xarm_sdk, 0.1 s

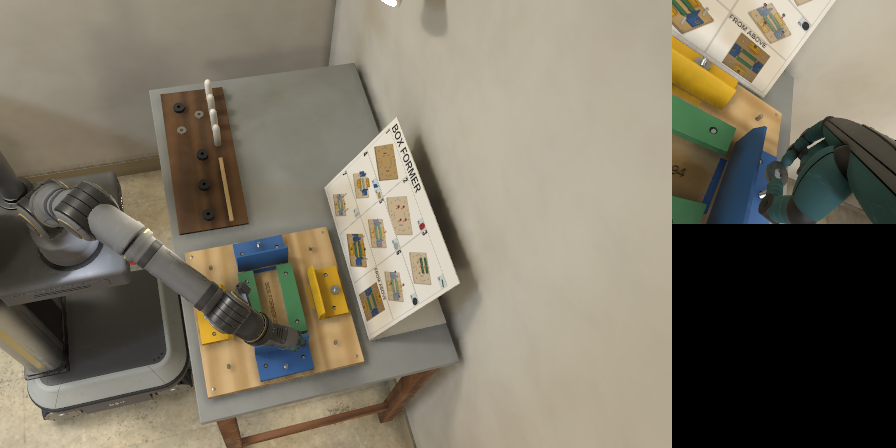R 488 -381 97, -1 0 -100, 93 -37 -1, 9, tips 15 23 91, 15 53 92, 6 37 54. Base. Camera 381 -762 1375, 20 44 -88, 96 -25 9
arm.set_servo_cartesian([488.0, -380.7, 96.8, -179.5, 0.2, 68.5])
arm.set_gripper_position(100)
arm.move_thumb(14.8, 23.1, 90.8)
arm.move_index(14.7, 53.3, 91.6)
arm.move_middle(5.5, 37.1, 54.3)
base.move(0.0, 0.0, 0.0)

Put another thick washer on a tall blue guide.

arm.set_servo_cartesian([487.7, -403.1, 85.4, -180.1, 0.1, 83.2])
arm.set_gripper_position(0)
arm.move_thumb(15.3, 26.8, 89.3)
arm.move_index(15.9, 49.1, 89.7)
arm.move_middle(5.5, 37.1, 54.2)
base.move(0.0, 0.2, 0.0)
